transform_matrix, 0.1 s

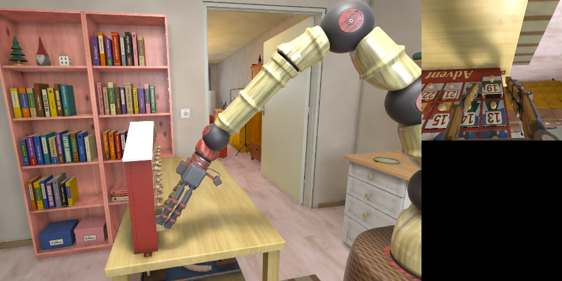R 668 -275 101, 58 1 -82, -1 100 1, 70. Base. Camera 650 369 448, -19 -96 -19, -98 20 -2
matrix: -0.817 -0.010 0.577 0.668 -0.005 1.000 0.012 -0.275 -0.577 0.007 -0.817 0.101; gripper: 0.070
base: 0.000 0.000 0.000

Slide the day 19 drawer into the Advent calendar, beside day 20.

matrix: -0.817 -0.011 0.577 0.656 -0.005 1.000 0.012 -0.274 -0.577 0.007 -0.817 0.101
